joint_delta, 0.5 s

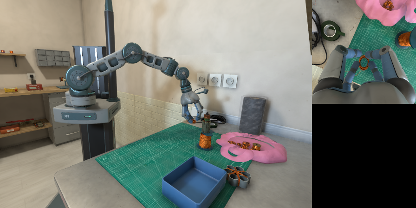R joints -34 -73 56 61 16 45 156, 104 670 81, 11 33 -94, 47 -85 -24, 35, tips 0 -22 155, 17 0 152, 0 32 157, -33 0 158. Torso joints 537. Camera 920 447 356, -97 0 -23, -1 100 2

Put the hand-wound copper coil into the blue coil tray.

R669416398640476472514492t500493503i512500505m500493500r507500500
